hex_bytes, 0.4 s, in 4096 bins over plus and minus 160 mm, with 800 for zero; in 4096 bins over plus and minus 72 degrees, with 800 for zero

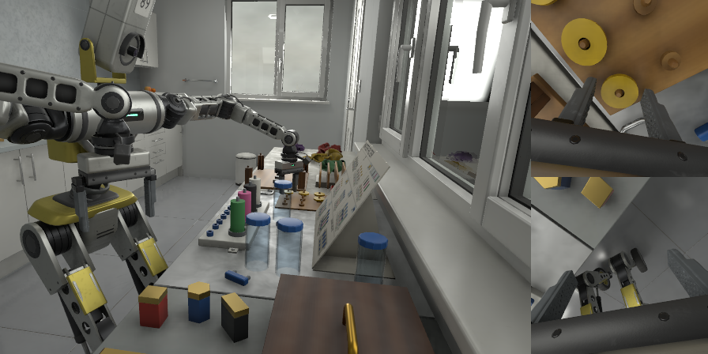R -263 239 627, 0 100 0, -72 0 -69, 110. L 104 394 1392, 1 100 1, -81 1 -59, 55. Base. Camera 420, 1 24 97, 100 -3 0

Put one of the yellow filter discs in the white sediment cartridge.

8008008008008008000007FE800804800800800B8E800800800
